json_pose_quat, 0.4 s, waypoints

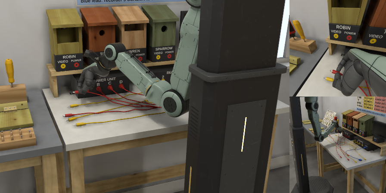R 547 313 56, -7 52 -85, 99 -4 -11, 0, tips 22 42 129, 25 67 131, 8 54 76, -14 52 68. Base. Camera -952 624 630, 86 -35 -36, -38 -93 1
{"arm": {"position": [0.547, 0.313, 0.056], "rotation": [0.222, -0.703, -0.657, -0.157], "gripper": 0.000, "thumb": [0.022, 0.042, 0.129], "index": [0.025, 0.067, 0.131], "middle": [0.008, 0.054, 0.076], "ring": [-0.014, 0.052, 0.068]}, "base": [0.000, 0.000, 0.000]}

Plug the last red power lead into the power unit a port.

{"arm": {"position": [0.547, 0.313, 0.057], "rotation": [0.221, -0.703, -0.658, -0.156], "thumb": [0.023, 0.047, 0.127], "index": [0.026, 0.062, 0.128], "middle": [0.008, 0.054, 0.075]}, "base": [0.008, 0.000, 0.000]}
